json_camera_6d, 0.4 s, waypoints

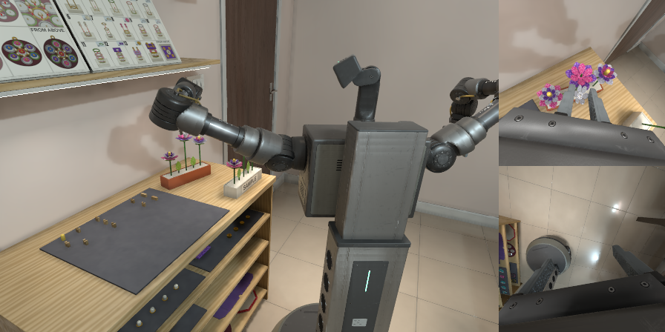R 878 -53 1383, -1 92 38, 100 1 1, 110. L -281 -151 1396, -19 42 89, 96 -10 26, 26. Base. Camera 654, 1 -92 -38
{"right": {"position": [0.878, -0.053, 1.383], "rotation": [-0.005, -0.383, 0.924, 1.000, 0.009, 0.009], "gripper": 0.110}, "left": {"position": [-0.281, -0.151, 1.396], "rotation": [-0.193, -0.904, 0.382, 0.962, -0.097, 0.256], "gripper": 0.026}, "base": [0.000, 0.000, 0.000]}

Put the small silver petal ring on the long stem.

{"right": {"position": [0.878, -0.053, 1.382], "rotation": [-0.005, -0.383, 0.924, 1.000, 0.010, 0.009], "gripper": 0.110}, "left": {"position": [-0.287, -0.156, 1.409], "rotation": [-0.194, -0.906, 0.375, 0.959, -0.096, 0.265], "gripper": 0.024}, "base": [0.000, 0.000, 0.000]}
